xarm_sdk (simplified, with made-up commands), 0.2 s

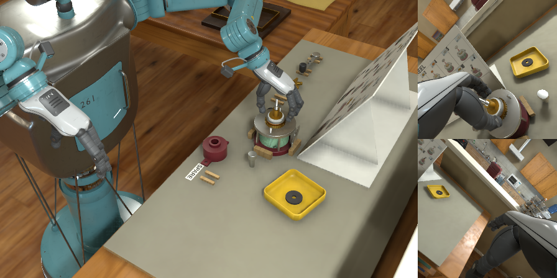R 433 -305 315, 0 0 -100, 100 0 0, 96, tips 15 -12 123, 21 106 124, 4 106 125. L 570 194 117, 0 0 -100, -98 -21 0, 54, tips 14 -12 125, 24 -81 126, 7 -81 126. Base. Camera 993 -702 944, -42 60 -68, 83 55 -3
right.set_servo_cartesian([432.9, -305.3, 315.3, -180.0, 0.0, 90.0])
right.set_gripper_position(850)
right.move_thumb(15.1, -12.0, 123.1)
right.move_index(21.2, 105.6, 124.3)
right.move_middle(4.1, 106.3, 125.3)
left.set_servo_cartesian([569.7, 193.8, 117.4, -179.9, -0.1, -77.8])
left.set_gripper_position(481)
left.move_thumb(14.3, -11.5, 124.7)
left.move_index(24.4, -80.8, 125.7)
left.move_middle(6.6, -80.9, 125.6)
base.move(0.0, 0.0, 0.0)

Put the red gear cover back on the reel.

right.set_servo_cartesian([432.8, -305.3, 315.6, -180.0, 0.0, 90.0])
right.move_thumb(15.0, -12.0, 123.1)
left.set_servo_cartesian([569.7, 193.8, 146.4, -179.9, 0.0, -77.9])
left.set_gripper_position(702)
left.move_thumb(15.3, 1.5, 124.7)
left.move_index(23.4, -94.8, 125.7)
left.move_middle(6.6, -94.9, 125.6)
base.move(-0.1, 0.1, 0.0)
